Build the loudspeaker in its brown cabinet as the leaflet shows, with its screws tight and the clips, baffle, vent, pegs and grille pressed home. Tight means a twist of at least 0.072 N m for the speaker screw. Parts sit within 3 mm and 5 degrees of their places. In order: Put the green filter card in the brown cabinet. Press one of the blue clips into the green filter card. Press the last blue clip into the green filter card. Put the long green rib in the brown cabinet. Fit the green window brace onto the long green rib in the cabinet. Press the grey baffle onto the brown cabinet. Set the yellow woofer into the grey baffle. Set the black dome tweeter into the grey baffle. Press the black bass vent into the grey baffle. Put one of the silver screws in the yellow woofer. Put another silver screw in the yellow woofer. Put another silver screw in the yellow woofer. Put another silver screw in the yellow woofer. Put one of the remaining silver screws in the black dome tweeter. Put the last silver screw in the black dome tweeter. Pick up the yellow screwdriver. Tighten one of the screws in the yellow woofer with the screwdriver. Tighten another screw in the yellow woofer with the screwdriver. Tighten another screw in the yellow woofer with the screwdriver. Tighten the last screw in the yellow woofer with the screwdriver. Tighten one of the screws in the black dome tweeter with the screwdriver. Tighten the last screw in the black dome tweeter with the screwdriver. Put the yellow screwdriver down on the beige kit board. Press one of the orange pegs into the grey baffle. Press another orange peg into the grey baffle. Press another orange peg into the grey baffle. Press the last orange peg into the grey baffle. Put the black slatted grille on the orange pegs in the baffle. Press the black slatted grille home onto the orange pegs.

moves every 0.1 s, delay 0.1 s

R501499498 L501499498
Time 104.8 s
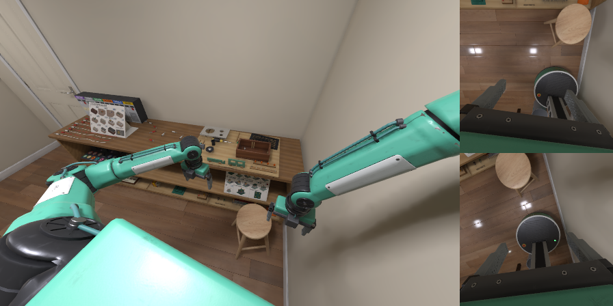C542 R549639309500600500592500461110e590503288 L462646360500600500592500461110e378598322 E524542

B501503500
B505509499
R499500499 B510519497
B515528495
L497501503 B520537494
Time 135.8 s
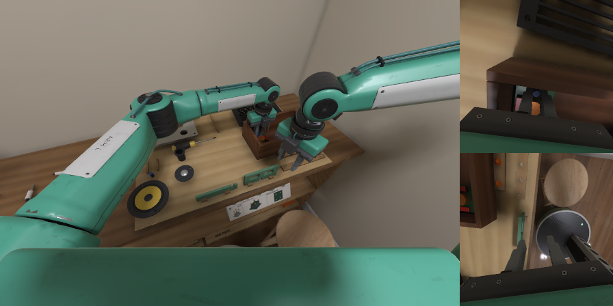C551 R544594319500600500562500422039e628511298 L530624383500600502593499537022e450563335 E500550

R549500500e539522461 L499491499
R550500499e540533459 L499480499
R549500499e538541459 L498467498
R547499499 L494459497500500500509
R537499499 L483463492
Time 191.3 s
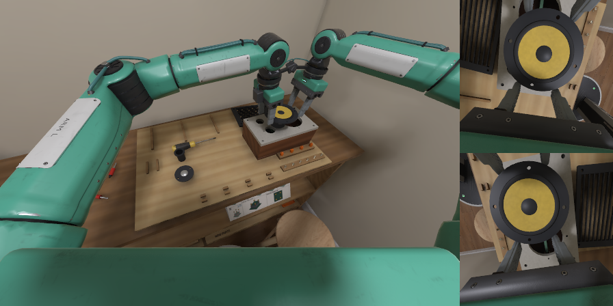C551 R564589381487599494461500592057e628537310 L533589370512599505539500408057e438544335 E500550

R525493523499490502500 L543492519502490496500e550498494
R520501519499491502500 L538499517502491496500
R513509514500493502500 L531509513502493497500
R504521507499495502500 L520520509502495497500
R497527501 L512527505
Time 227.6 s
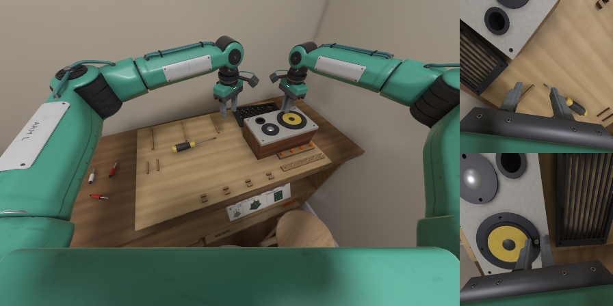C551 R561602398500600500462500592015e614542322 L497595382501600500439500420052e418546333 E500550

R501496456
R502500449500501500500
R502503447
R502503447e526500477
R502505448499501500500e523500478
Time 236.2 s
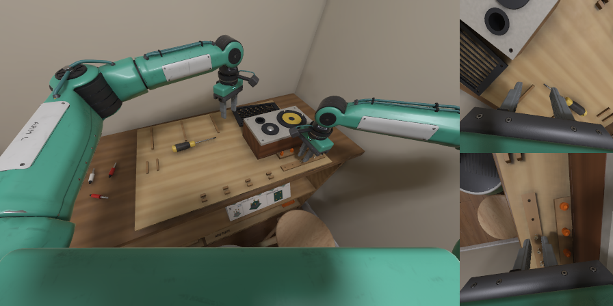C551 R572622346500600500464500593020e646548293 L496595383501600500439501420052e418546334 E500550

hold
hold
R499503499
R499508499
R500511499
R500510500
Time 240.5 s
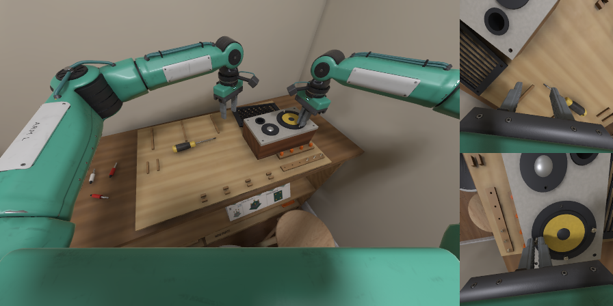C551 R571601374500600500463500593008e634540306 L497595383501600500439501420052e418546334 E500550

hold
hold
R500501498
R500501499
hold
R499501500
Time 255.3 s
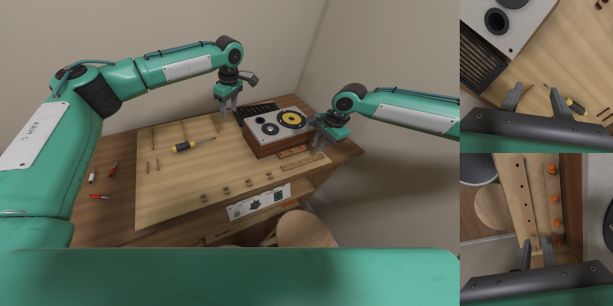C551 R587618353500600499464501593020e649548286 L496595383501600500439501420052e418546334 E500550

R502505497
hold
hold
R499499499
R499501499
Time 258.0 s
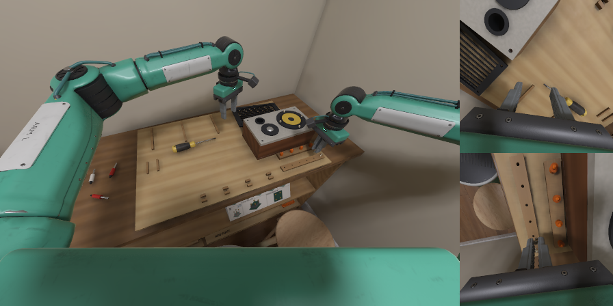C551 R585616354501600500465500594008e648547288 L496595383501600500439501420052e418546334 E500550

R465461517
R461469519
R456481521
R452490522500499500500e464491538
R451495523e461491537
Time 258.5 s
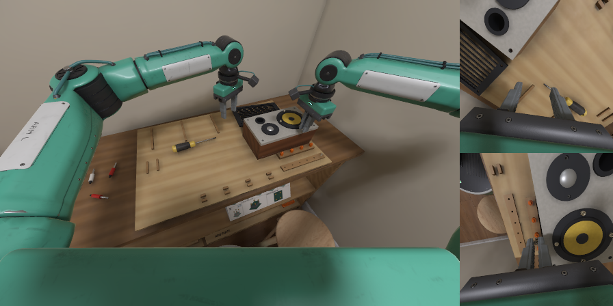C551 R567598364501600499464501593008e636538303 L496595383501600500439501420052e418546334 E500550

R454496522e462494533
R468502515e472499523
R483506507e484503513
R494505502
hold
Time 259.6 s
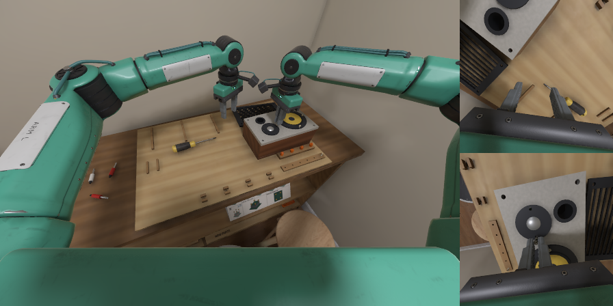C551 R548599373500600499462501593008e621536317 L497595382501600500439501420052e418546333 E500550

R500507499
hold
R499500499
hold
hold
R499502499
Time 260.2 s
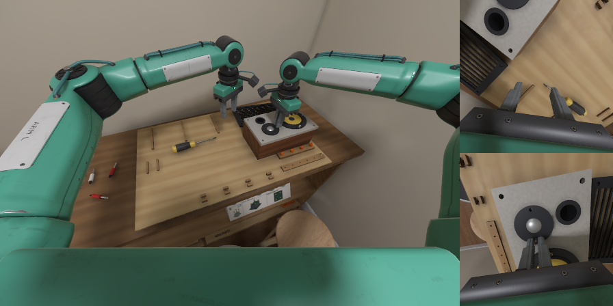C551 R548602373500600499462501593008e621538317 L497595382501600500439501420052e418546333 E500550

R499505499
hold
R499501499
hold
hold
R499500499500500500510 L490499499
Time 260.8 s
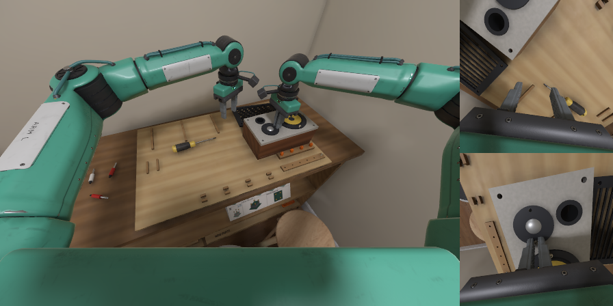C551 R548604373501600499462501593008e621539317 L497595382501600500439501420052e418546334 E500550

R499499498500500500507 L479499499
R500492498 L464499499
R505485497501500500505 L456499498
R521486491 L460499498
R538493485500501500500e527498477 L472499499
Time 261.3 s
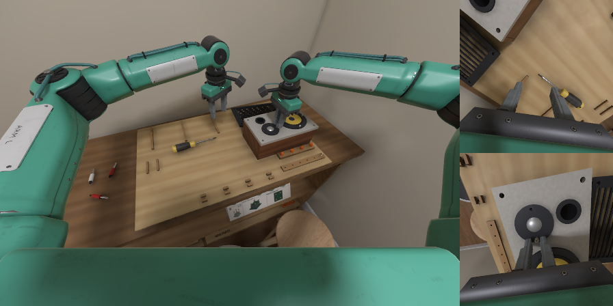C551 R548602373501600499462501593016e622538316 L486595382501600500439501420052e407547330 E500550

R550498481 L487499499
R553501480
R552503481
R550508481500501500500
R544519483e525511468
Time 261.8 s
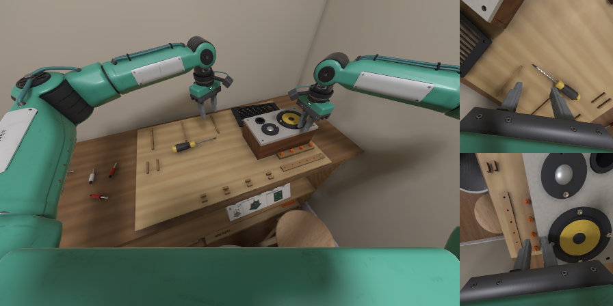C551 R573601364500600500463500593020e639540300 L476595382501600500439501420052e401548329 E500550

R539531484
R534538486
R530539487
R523531490
R516520493
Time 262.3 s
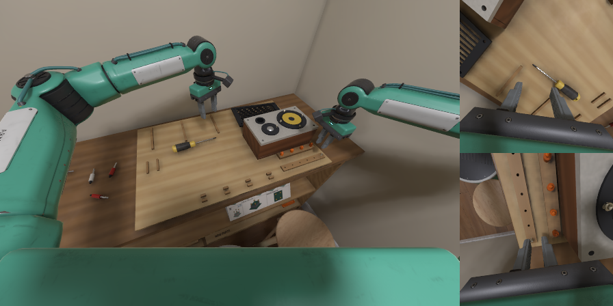C551 R593616357500600499464500593020e650548285 L476595382501600500439501420052e401547329 E500550

R508509496
hold
L499499499
R499499500500501500500
hold
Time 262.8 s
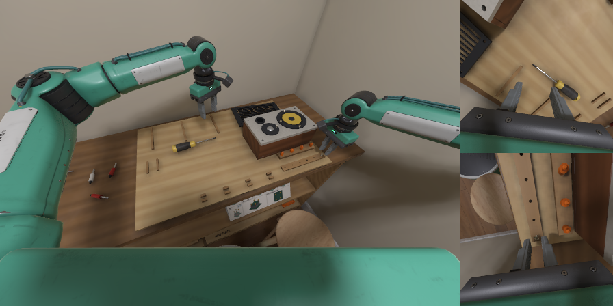C551 R598622355500600499464501593020e652550282 L476595382501600500439501420052e401547329 E500550

R499500499
R498503499
R499508499
R499510499
R499510499501500499500
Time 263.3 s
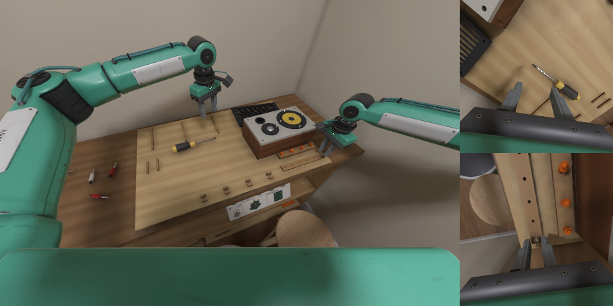C551 R598625355500600499464501593020e652551282 L476595382501600500439501420052e401547329 E500550

R499505499
R499501499
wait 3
R500499499500500500480
Re499497502
hold
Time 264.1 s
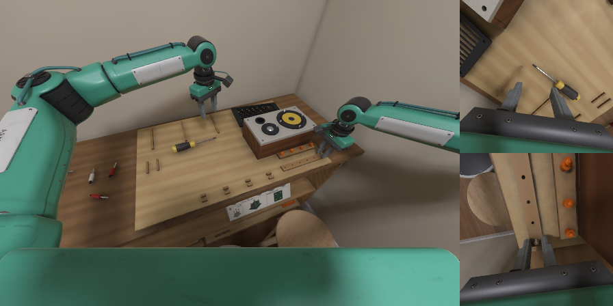C551 R598627355501600500464500593012e652552283 L476595382501600500439501420052e401547329 E500550

hold
hold
hold
R499496499
R499489499
R496479500
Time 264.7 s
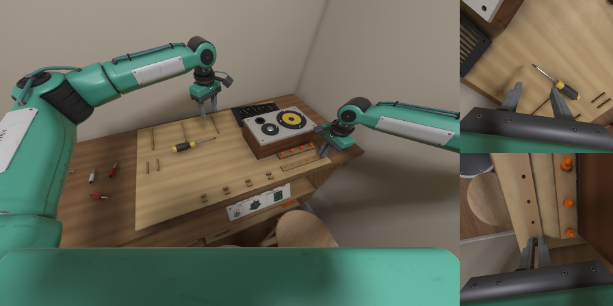C551 R598627355501600500464500593008e652551283 L476595382501600500439500420052e401548329 E500550

R484469502
R471462505
R462459507e483482527
R458460508e481479528
R455463508500499500500
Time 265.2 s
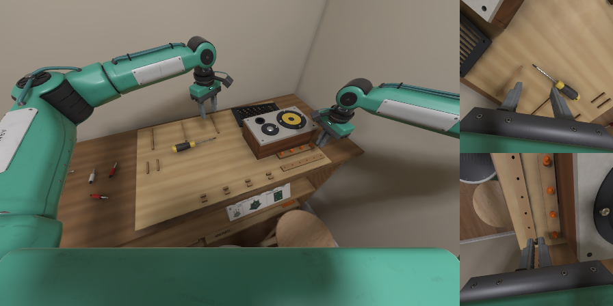C551 R588612357501600500465500593008e648546288 L476595382501600500439501420052e401548329 E500550

R453469508
R449478509
R446488510e466488537
R443494510
R443495511500499501500
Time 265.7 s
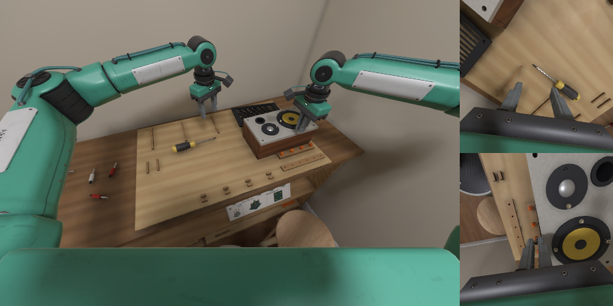C551 R563598362501600500464500593008e635537305 L477595382501600500439500420052e401547329 E500550

R444496510
R448497509e459495530
R462501506501500500500
R479506503
R492506501
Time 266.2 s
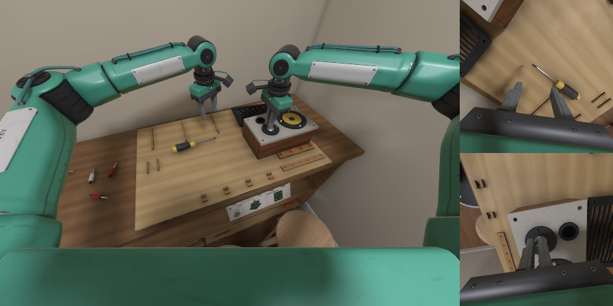C551 R536597367501600500463501593008e616534320 L477595382501600500439501420052e401547329 E500550

hold
hold
hold
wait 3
R501499498
hold
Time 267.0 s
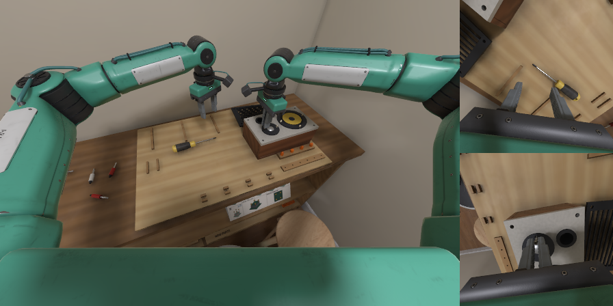C551 R534599368500600500463500593008e614535321 L477595382501600500439501420052e401547329 E500550

hold
hold
R499502499
R499506499500499500500
R499508499
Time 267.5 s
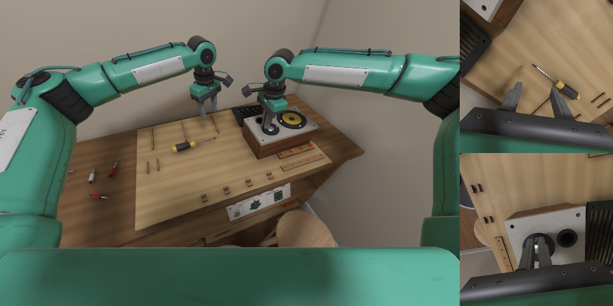C551 R534599368500600500463500593008e614535321 L477595382501600500439501420052e401547329 E500550

R500507499
hold
R500501499
hold
hold
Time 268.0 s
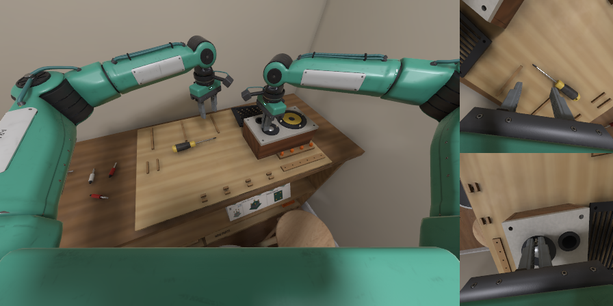C551 R534602368500600500462500593008e614537321 L477595382501600500439501420052e401547329 E500550

R500502499
R500505499
hold
hold
hold
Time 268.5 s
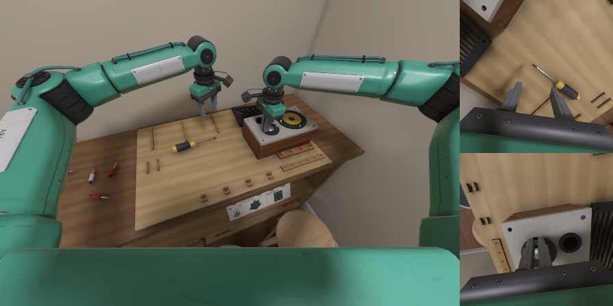C551 R534603368500600500462500593008e614538322 L477595382501600500439501420052e401547329 E500550

R499500499501500500510 L492499499e494498497
R499499499501500500507 L482499499
R498492499500500500500 L468499499
R494485499500500500529 L457500499
R478488500e482492509 L450499499
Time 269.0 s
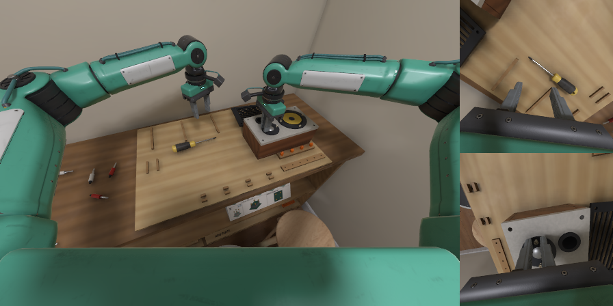C551 R534603368500600500462500593015e614537321 L470595382501600500439501421052e396547326 E500550

R462495500500499501500e469494516 L449499499
R452504501499499501500 L449499499
R449510501499499501500 L449500499e470502480
R449514501 L449499499e472499479
R449514501500499501500 L450499499
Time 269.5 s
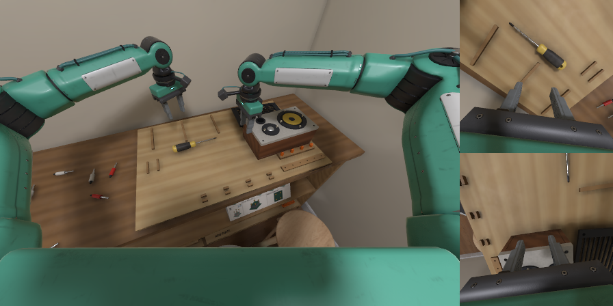C551 R513603368499600499461500592044e599536329 L441596381501600500439501420052e379549316 E500550

R450515500500499502500e455512515 L452499498
R450514501500499502500 L455498499
R450515501500499501500 L465499499
R450515501499499501500 L477499499
R450515501499499502500e451514505 L489499499
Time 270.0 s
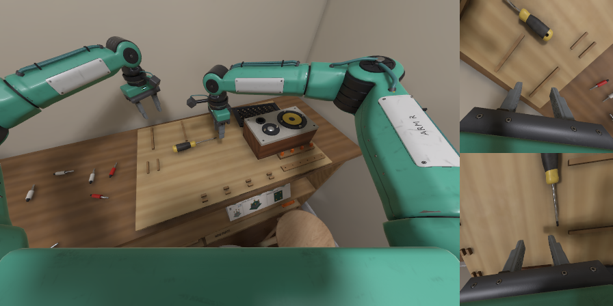C551 R489610369498600498459501591044e575542336 L420595381501600500439501420052e367549305 E500550

R451514501500499502500e451512502
R452513501e449515500
R455513501500499501500e452516497
R467513500
R480510500
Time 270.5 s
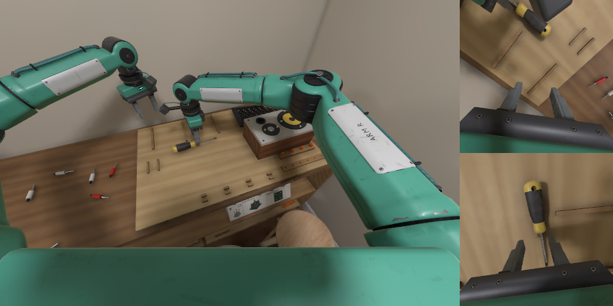C551 R461619370496600496457502591044e550549336 L417595381501600500439501420052e366549304 E500550

R493505499501500501500
R499501499
hold
hold
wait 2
R502498499 L502498499
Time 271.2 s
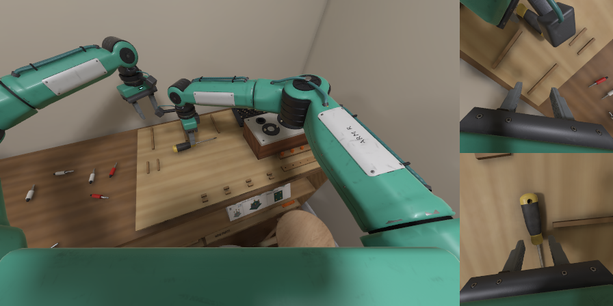C551 R458621370496600497457501591044e545551336 L417595381501600500439501420052e366549304 E500550

L503498499
hold
hold
hold
R501504499
R501510498
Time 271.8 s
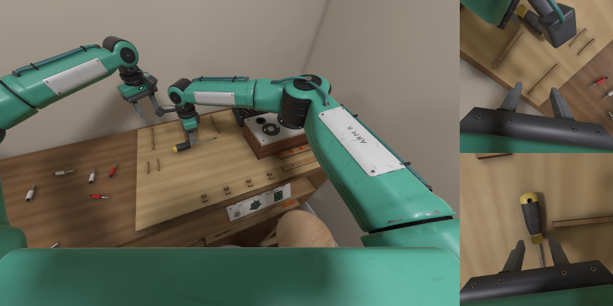C551 R458621370496600497457501591044e545551336 L417595381501600500439501420052e366549304 E500550

R501515498
R501516499500499501500
R500515499
R500511498
R500506498
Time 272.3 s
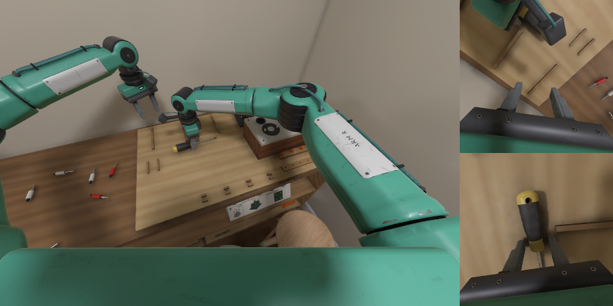C551 R458629370495600497457501590044e545556336 L417595381501600500439501420052e366549304 E500550

hold
hold
hold
R502499499500500500460
R501499499500500500460
R501499499500500500462
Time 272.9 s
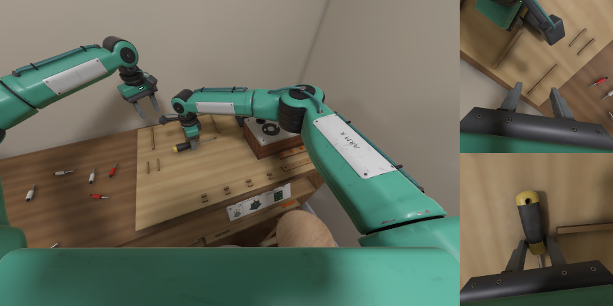C551 R458630370495600497457501590028e544557336 L417595381501600500439501420052e366549304 E500550

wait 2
R501498499
R501494499
R502486499e500492500
R506480498500502503500e509489502
R512478497499505508500e527492504
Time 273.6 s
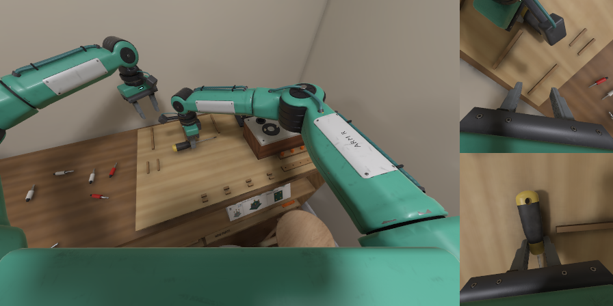C551 R458628370495600497457501590026e545556336 L417595381501600500439501420052e366549304 E500550

R518478496497508512500e540498505
R522478494496509515500e550499503
R523478493497510517500e553503501 L506496498501500500506
R523479493497510517500e556508497 L513493496
R523476494496510517500e553508494 L526484493500499500500e506496505
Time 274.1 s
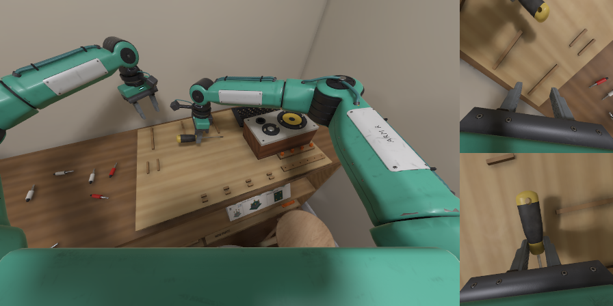C551 R466617368473596495470497595026e567552337 L418595380501600501439501420053e366549304 E500550

R524477494496510517500 L539478490500498500500e517489515
R524478494497510517500 L547475489500498501500
R524477494497510517500 L550471489500498501500
R524476494497510517500 L551472488500498500500
R523477495497510517500e543511482 L550473488500498500500
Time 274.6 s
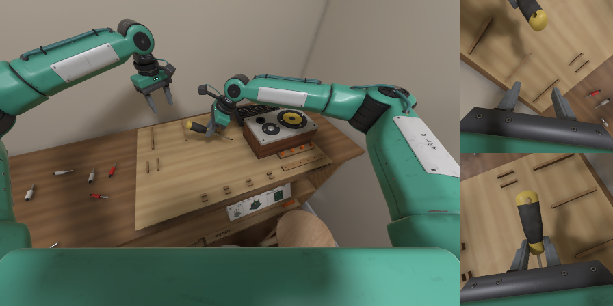C551 R477606365447585497487496599026e595557332 L435585377501600501441501419058e374543311 E500550

R524477495499510517500 L550473487500498500500
R524476496500510517500 L550472488500498500500
R525476496502510517500 L551473488500498499500
R525476496503510517500 L551472488500498499500e537482516
R525476496504510517500 L550473488500498500500e539480514
